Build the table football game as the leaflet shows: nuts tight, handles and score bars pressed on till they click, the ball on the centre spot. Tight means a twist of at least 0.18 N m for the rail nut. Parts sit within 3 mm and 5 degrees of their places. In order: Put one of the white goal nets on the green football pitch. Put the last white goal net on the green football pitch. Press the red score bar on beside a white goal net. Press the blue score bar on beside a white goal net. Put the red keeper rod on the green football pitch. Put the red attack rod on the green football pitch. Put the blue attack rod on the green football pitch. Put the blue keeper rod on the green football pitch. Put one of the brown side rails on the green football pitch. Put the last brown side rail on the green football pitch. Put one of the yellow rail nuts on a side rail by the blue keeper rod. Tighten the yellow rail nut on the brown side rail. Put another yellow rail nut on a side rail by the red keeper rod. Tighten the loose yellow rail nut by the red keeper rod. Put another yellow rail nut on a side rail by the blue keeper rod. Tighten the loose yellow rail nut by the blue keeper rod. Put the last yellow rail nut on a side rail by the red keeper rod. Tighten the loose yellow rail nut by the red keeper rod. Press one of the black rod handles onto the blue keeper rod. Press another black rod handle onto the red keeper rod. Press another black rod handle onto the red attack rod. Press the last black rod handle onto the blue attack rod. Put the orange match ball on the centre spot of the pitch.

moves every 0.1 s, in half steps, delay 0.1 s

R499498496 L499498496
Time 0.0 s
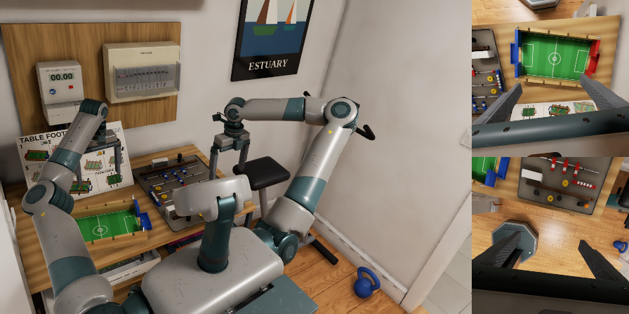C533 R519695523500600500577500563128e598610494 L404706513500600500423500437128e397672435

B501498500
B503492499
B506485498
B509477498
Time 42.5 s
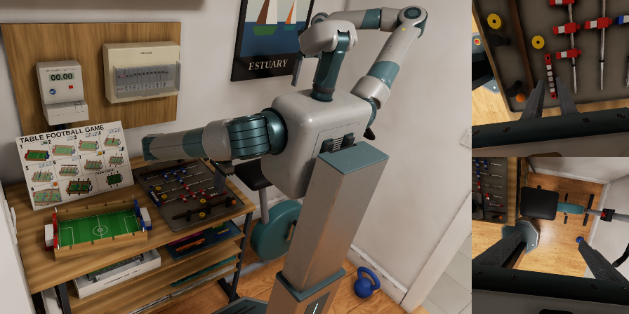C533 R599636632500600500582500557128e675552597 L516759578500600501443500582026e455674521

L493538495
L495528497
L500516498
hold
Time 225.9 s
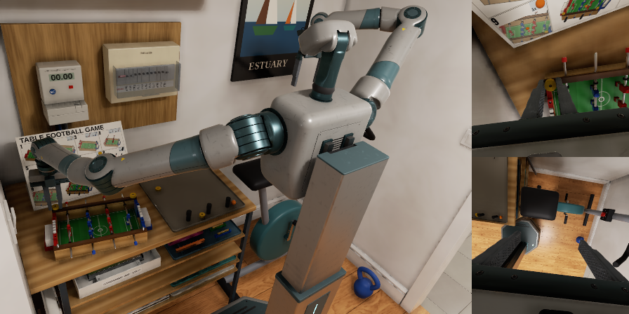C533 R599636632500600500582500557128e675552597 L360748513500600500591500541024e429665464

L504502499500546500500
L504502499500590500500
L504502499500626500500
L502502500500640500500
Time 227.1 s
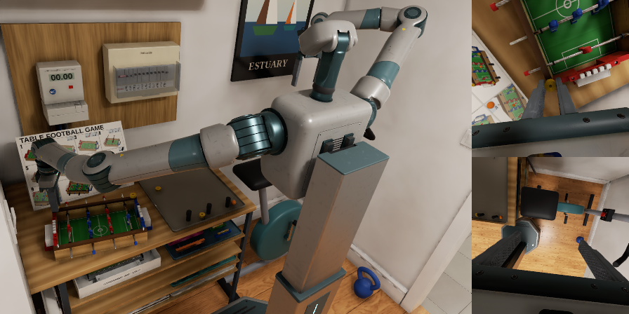C533 R599636632500600500582500557128e675552597 L361749513501600500519500402023e427662463

L498500502500646502500
L498500502502644502500
L498500502502644502500e497490505
L498500502502646502500
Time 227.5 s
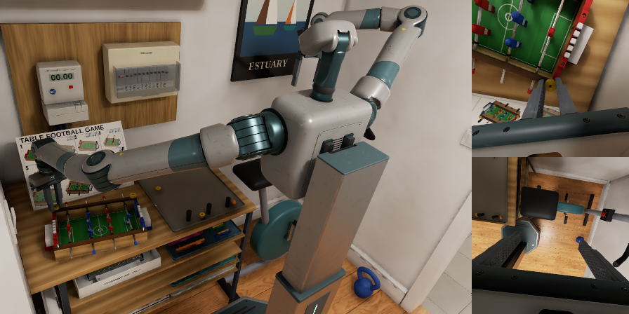C533 R599636632500600500582500557128e675551597 L361749512501600500434500425023e427661463

L499500504502646502500
L501500504502646502500
L501500504502646500500
L501500504502646500500
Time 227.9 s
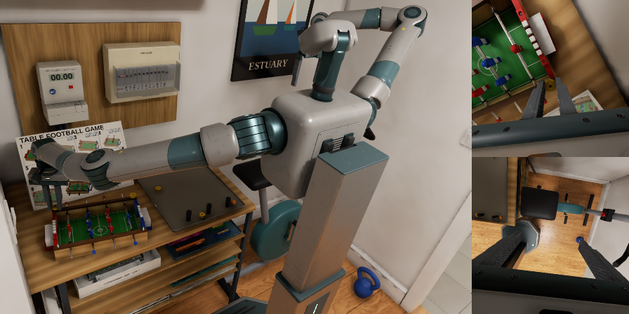C533 R599636632500600500582500557128e675551597 L360749512500600499400500497023e426659463

L503500504502646500500
L503500506502644500500
L503500504502644500500e497492505
L505500503502646500500
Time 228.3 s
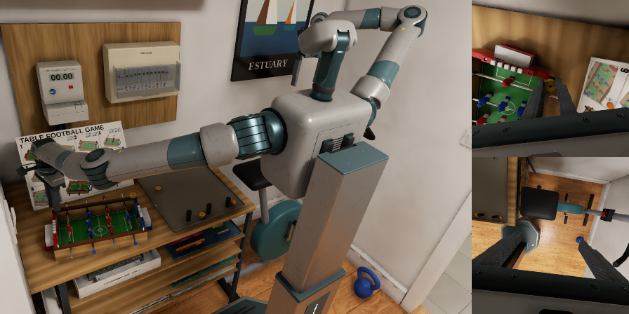C533 R599636632500600500582500557128e675551597 L360749512500600500429500571023e426659463

L505500503502646500500
L505500503502638500500
L507500503500600500500
L506500501500556500500
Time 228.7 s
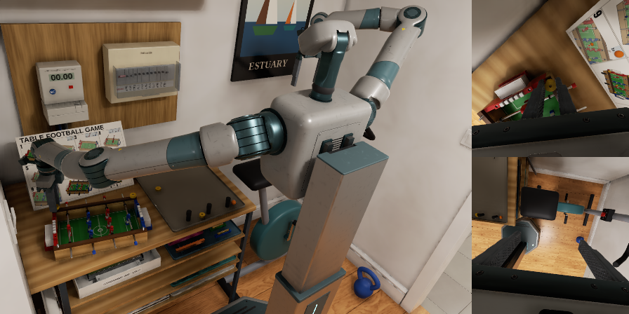C533 R599636632500600500582500557128e675552597 L360749513500600500500500600023e426658463

hold
hold
L506500501500504498500
hold
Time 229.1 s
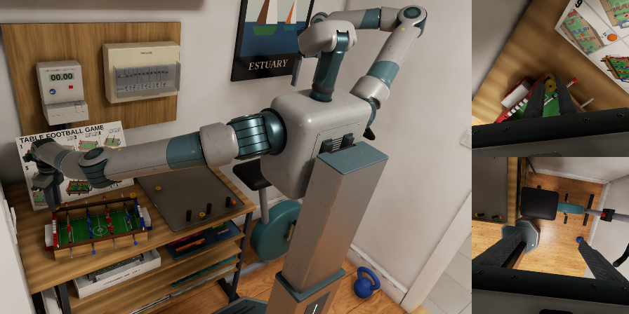C533 R599636632500600500582500557128e675552597 L360749513499600500516500599023e425657462

hold
hold
hold
hold
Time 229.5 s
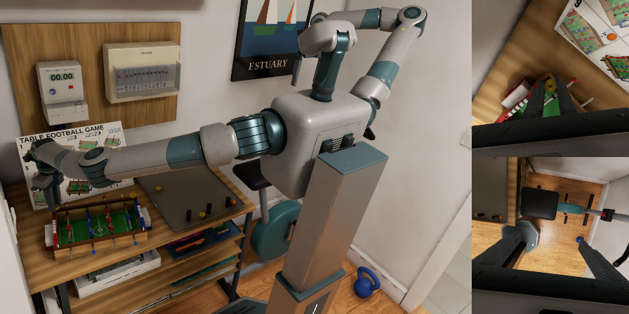C533 R599636632500600500582500557128e675552597 L360749513500600500517500599023e426657463

hold
L506500501500500500515
L506500501500500500512
L504498499
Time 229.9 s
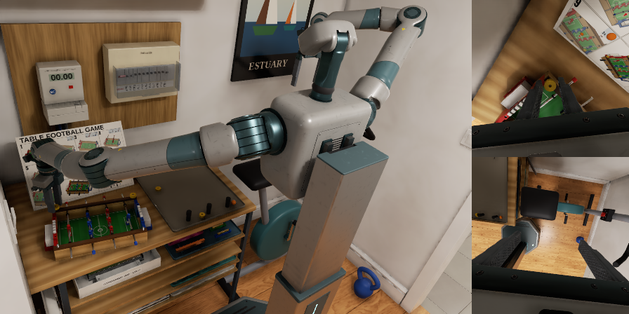C533 R599636632500600500582500557128e675552597 L360749513500600501517499599035e426657463

hold
L502496498500476500500
L504496497500432498500
L504498497500392498500
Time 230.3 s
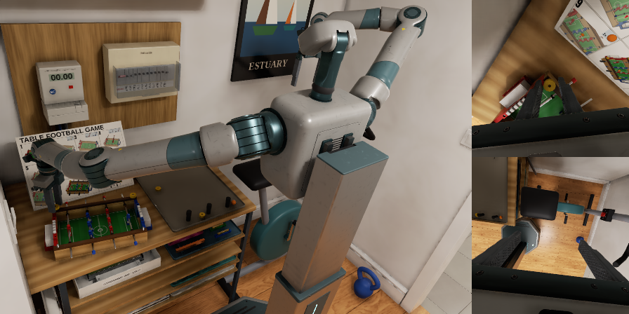C533 R599636632500600500582500557128e675552596 L360749513500600501510499599035e426658463

L504498497500368498500e502502510
L502498500500360500500
L502496500500358500500
L502496500500356500500
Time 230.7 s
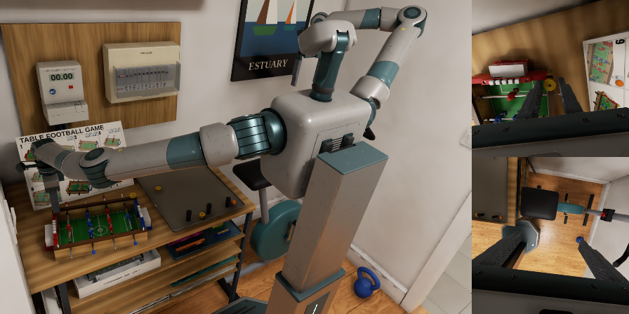C533 R599636632500600500582500557128e675552596 L360749513500600501442500581035e426658463

L504498497500356500500
L502498498500356500500
L502498498500356498500
L504498499500356498500e502502512
